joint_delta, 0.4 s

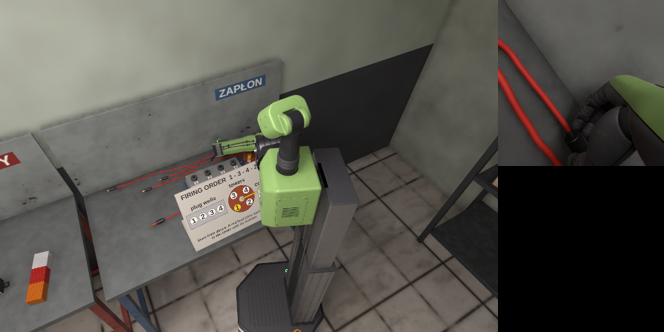R joints -13 50 68 -61 67, 265 -677 16, -35 -28 -90, 41 -91 12, 27, tips 12 26 124, 24 67 126, 7 67 125, -10 40 66. Torso joints 839. Base. Camera 214 634 1348, -5 -66 -75, -100 9 -1

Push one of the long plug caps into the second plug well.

R542488468456515499t507501500i500499500m500500500r500500500 B500500500
